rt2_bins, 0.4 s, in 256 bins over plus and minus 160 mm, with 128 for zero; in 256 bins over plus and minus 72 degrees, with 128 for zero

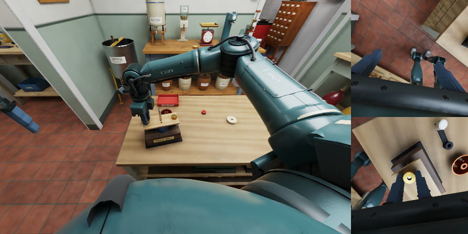R 484 -50 148, 0 0 -100, 87 -49 0, 24. L 421 292 300, 0 0 -100, 0 -100 0, 110. Base. Head -23 46. Camera 103 -32 532, 64 -27 -72, -39 -92 0

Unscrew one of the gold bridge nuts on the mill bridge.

0 128 128 128 128 128 213 254 128 128 128 128 128 128 0 128 128 128 128 128
